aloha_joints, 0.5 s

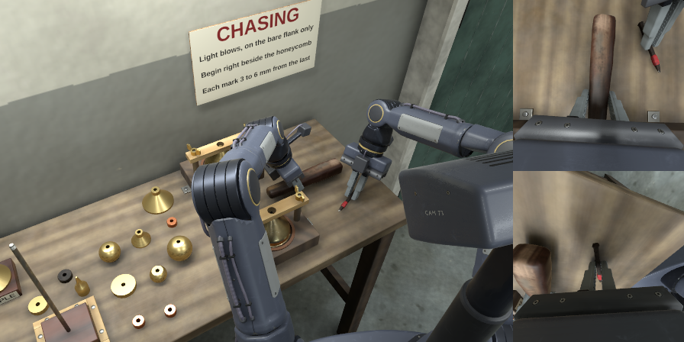R joints 0 42 22 75 -12 82 -109, 490 -76 16, -28 30 -91, -72 -69 0, 9. L joints -14 32 -2 86 3 52 118, 539 67 29, 15 -40 -91, -94 -33 -1, 34. Torso joints 280. Base. Camera -223 281 869, 69 -10 -72, -14 -99 1
[-0.236, 0.564, -0.026, 1.508, 0.057, 0.911, 2.060, 0.31, 0.008, 0.739, 0.380, 1.307, -0.201, 1.424, -1.910, 0.08, 0.280, 0.000, 0.000, 0.000]

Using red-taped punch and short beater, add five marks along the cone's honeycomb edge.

[-0.017, 0.391, 0.015, 1.542, 0.206, 0.997, 1.792, 0.00, -0.005, 0.641, 0.369, 1.324, -0.097, 1.506, -1.702, 0.00, 0.280, 0.000, 0.000, 0.000]
